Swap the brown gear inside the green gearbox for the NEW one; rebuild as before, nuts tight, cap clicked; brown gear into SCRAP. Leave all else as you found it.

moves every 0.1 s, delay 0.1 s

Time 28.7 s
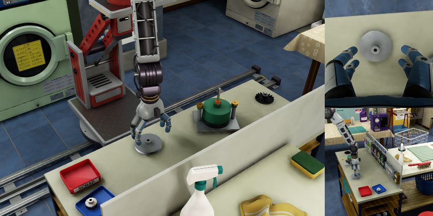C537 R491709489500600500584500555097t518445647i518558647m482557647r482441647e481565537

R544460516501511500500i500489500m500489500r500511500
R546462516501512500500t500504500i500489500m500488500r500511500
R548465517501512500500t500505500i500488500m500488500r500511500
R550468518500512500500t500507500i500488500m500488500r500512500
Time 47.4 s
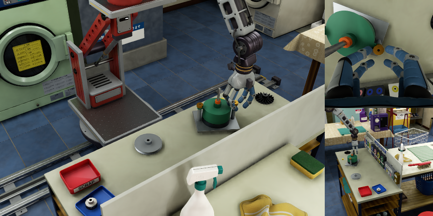C537 R571702518500600500595500532028t518477646i518522647m482519646r482481646e530567563

R494500499500536500500t500504500i500495500m500496500r500504500
R498500500500514500500t500504500i500499500
Rt500501500i500498499m500499500
Rt500505498i500491497m500493497r500508497
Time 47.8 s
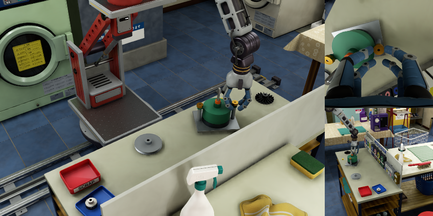C537 R569702518500600500599500489022t518481647i518520647m482515646r482485647e529566562

Rt500510496i500483494m500486494r500514494
R500500500500499500500t500514494i500479491m500482492r500518491
R501500500500495500500t500513495m500488495r500512494
R504500500500474500500t500514495i500479492m500490496r500510496
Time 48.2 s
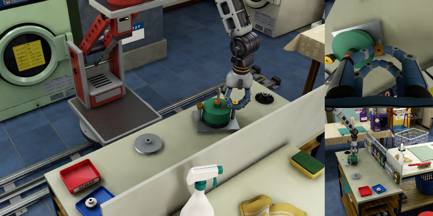C537 R569702518500600500600500490019t518483646i518518646m482506643r482495643e529566562

R507500501500452500500
R508500503500442500500
R508500505500440500500
R507500506500439500500
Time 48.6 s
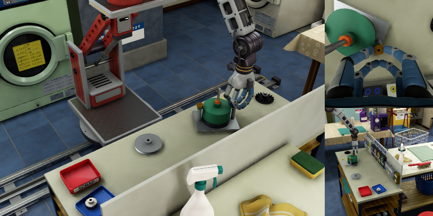C537 R572702519500600500583500555019t518483646i518518647m482506643r482495643e530567563

R505500508500439500500
R503500509500440500500
R502500509500440500500t500511496i500484494m500492496r500508496
R499500509500439500500t500504499i500495499m500497499r500503499
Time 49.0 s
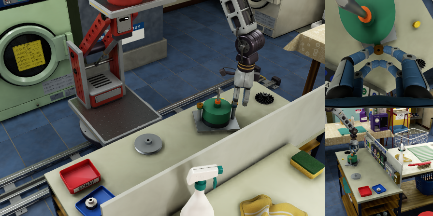C537 R574702522500600500509500600019t518482646i518518647m482506643r482495643e532566565

R498500508500443500500t500500499i500501500m500501500r500499500
R498500505500465500500t500499500
R500500501500492500500i500501500m500501500r500499500
R501500497500523500500t500499500i500501500m500501500r500499500
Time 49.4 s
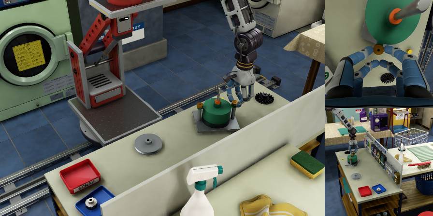C537 R574702525500600500448500585023t518480647i518519647m482508643r482493644e532565566

R502500493500547500500t500498500i500503500m500503500r500497500
R501500491500559500500t500495500i500505500m500509501r500491501
R499500491500561500500i500504500m500511502r500487502
R497500491500561500500t500498500i500501500m500510502r500489502
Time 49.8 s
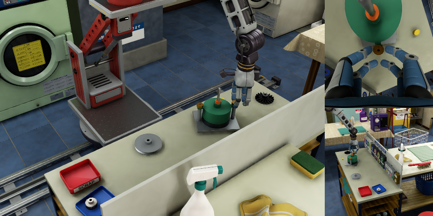C537 R574702522500600500513500599030t518477647i518523647m482513644r482488644e532566565

R496500492500560500500t500501500m500507502r500492502
R494500493500560500500
R493500495500561500500t500502500i500498500m500500501r500500501
R492500496500561500500t500505500i500494500m500496501r500505500
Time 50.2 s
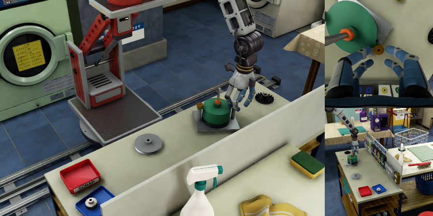C537 R572702518500600500585500552031t518477647i518523647m482522646r482478647e530567564

R492500498500556500500t500505500
R494500499500535500500t500505500i500494500m500495500r500505500
R498500500500509500500t500501500i500498500m500498500r500501500
R504500501500477500500t500505498i500490497m500492497r500507498
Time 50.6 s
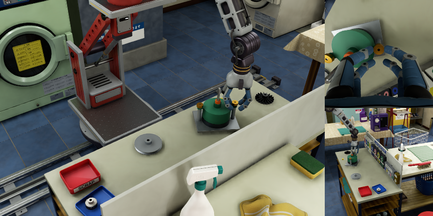C537 R569702518500600500600500491022t518481647i518519648m482517647r482483647e529566562

R508500501500452500500t500510496i500483493m500486494r500514494
R508501503500441500500t500514494i500478490m500482492r500518492
R507500505500440500500
R506500506500439500500t500515494i500478491m500490496r500509496
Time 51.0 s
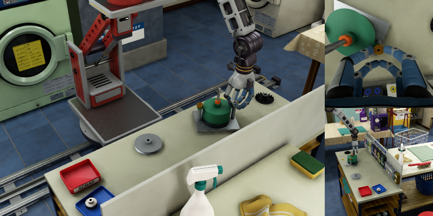C537 R572702519500600500583500555019t518482646i518518647m482506642r482494642e530567563

R505500508500439500500m500491496
R503500509500439500500t500514495
R502500509500440500500t500511496i500484494m500493497r500507497
R499500509500440500500t500504499i500494498m500498499r500502499
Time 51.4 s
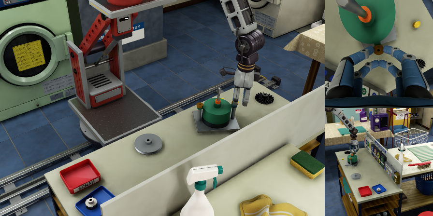C537 R574702522500600500509500600019t518482646i518517647m482505643r482494642e532566565

R498500508500443500500t500500499i500501500m500501500r500499500
R498500505500464500500t500499500
R499500501500492500500i500501500m500501500
R501500496500524500500t500499500m500501500r500499500
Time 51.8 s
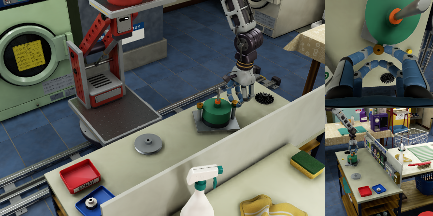C537 R574702525500600500448500585023t518480646i518519647m482507643r482492643e532565566

R502500493500547500500t500498500i500503500m500503500r500497500
R501500491500558500500t500496500i500504500m500504500r500496500
R500500491500560500500t500497500m500503500
R498500491500561500500t500499500m500508502r500492502
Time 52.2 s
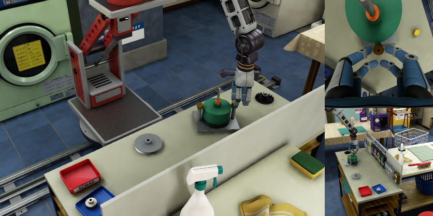C537 R574702522500600500513500599029t518477647i518522647m482510643r482489643e532566565

R496500492500561500500t500501500m500510503r500491503
R494500493500561500500m500509503r500491503
R492500495500560500500t500501500i500497500m500502502r500498502
R491500497500560500500t500504500i500494500m500497501r500502501
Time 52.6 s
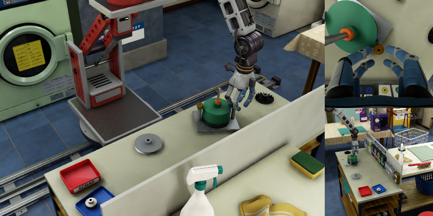C537 R572702518500600500586500552030t518477647i518523647m482520646r482480646e531567564

R492500498500557500500t500505500
R495500499500536500500t500505500i500494499m500496500r500504500
R499500500500508500500t501500500i500498499m500499500r500501500
R504500501500476500500t500505498i500491497m500493498r500507498
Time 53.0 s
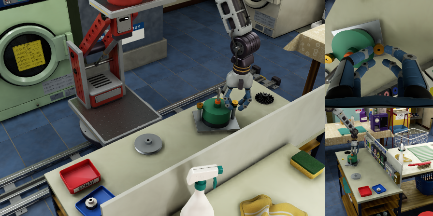C537 R570702518500600500600500490022t518481647i518519647m482516647r482484646e529566562

R507500501500452500500t500510496i500483494m500486494r500513495
R508500503500442500500t500514494i500479491m500482491r500518492
R508500505500440500500m500487494r500513494
R507499506500439500500t500514495i500478491m500491496r500510496
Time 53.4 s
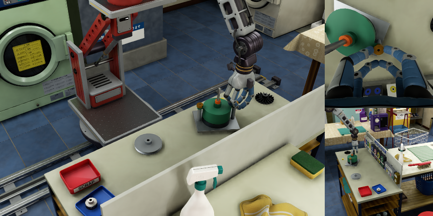C537 R572702519500600500583500555019t518482646i518518646m482505642r482494643e530567563

R505499508500439500500
R503499509500440500500
R501500509500440500500t500511496i500484494m500493497r500507497
R499500509500439500500t500504499i500495499m500497499r500502499
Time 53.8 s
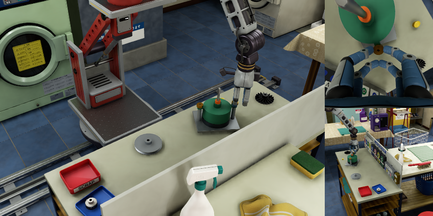C537 R574702522500600500509500600019t518482646i518517646m482505642r482494643e532566565

R498500508500443500500t500500499i500501500m500500499r500499500
R498500505500465500500t500499500m500501500
R499500501500492500500i500501500r500499500
R501500496500523500500t500499500m500501500
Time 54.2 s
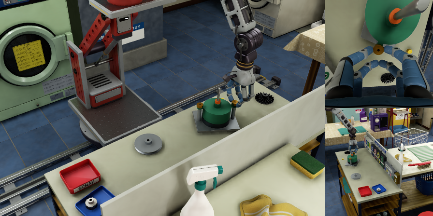C537 R574702525500600500448500585023t518480646i518519647m482507643r482492643e532565566

R502500493500547500500t500498500i500503500m500503500r500497500
R501500491500558500500t500496500i500504500m500504500r500496500
R500500491500561500500t500497500r500497500
R498500491500561500500t500499500i500501500m500508502r500493502
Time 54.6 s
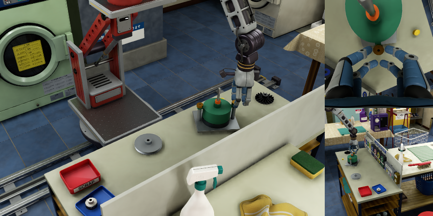C537 R574702522500600500513500599029t518477647i518522647m482510643r482489643e532566565

R496500492500560500500t500501500m500510503r500491502
R493500493500560500500m500509503r500491502
R492500495500561500500t500501500i500497500m500503502r500499502
R492500497500561500500t500504500i500494500m500498501
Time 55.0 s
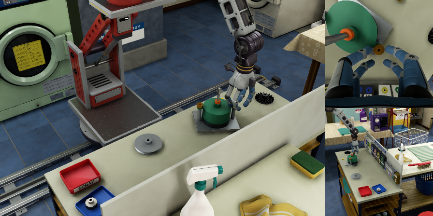C537 R572702518500600500585500552029t518477647i518523647m482519646r482481646e530567564

R492500498500556500500t500505500
R494500499500536500500t500505500i500494500m500496500r500504500
Rt500501500i500498499m500499500r500501500
R500500500500502500500t500504498i500490496m500493498r500508497
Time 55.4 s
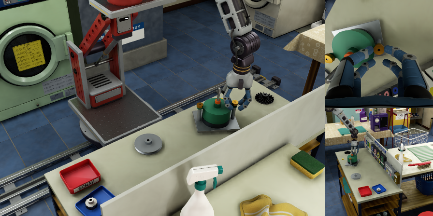C537 R569702518500600500599500489022t518481647i518519648m482516646r482484647e529566562

Rt500510496i500482493m500487495r500514494
Rt500514494i500478490m500482492r500518491
Rt500513495i500479491m500487494r500513494
R501500500500495500500t500514495i500478491
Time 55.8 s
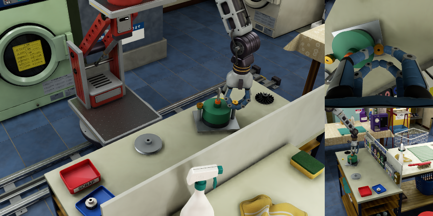C537 R570702518500600500599500489019t518482646i518518646m482506643r482495642e529566562

R504499501500474500500m500491496
R507499501500452500500
R508500503500442500500
R508500504500440500500
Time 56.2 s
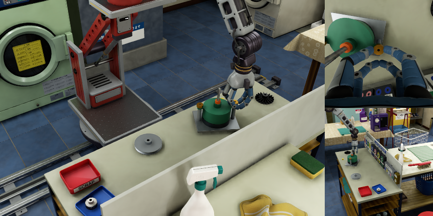C537 R572702518500600500593500536019t518482646i518518646m482506643r482495642e530566563

R507500506500439500500
R505500508500439500500
R503500509500440500500
R502500509500440500500
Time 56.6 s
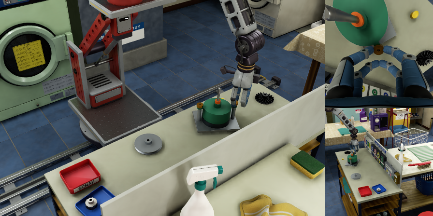C537 R574702521500600500531500595019t518482646i518517646m482506643r482495642e531567565

R499500509500439500500
R498499508500443500500
R498499505500464500500
R500500502500487500500
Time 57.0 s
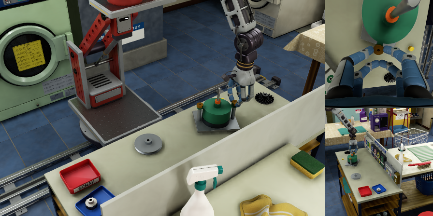C537 R574702525500600500451500587019t518482646i518517646m482506643r482495642e532565566

R500500500
hold
Rt500516493i500476490m500489494r500511495
R500498500t500517493i500475489m500487494r500513494
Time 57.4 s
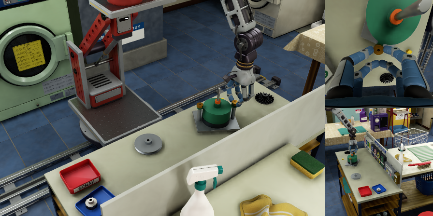C537 R574702525500600500447500585019t518482646i518517646m482506643r482495642e532564566

R500496500t500518493i500474489
hold
Rm500486493
hold
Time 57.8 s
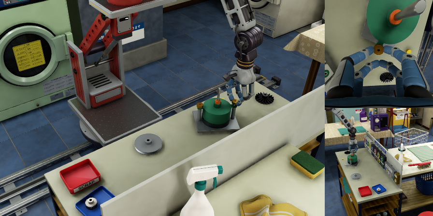C537 R574701525500600500447500585019t518482646i518517647m482506643r482495642e532564566

hold
R500493500
R500488500500501500500
R503487504500510500500
R507492509500522500500
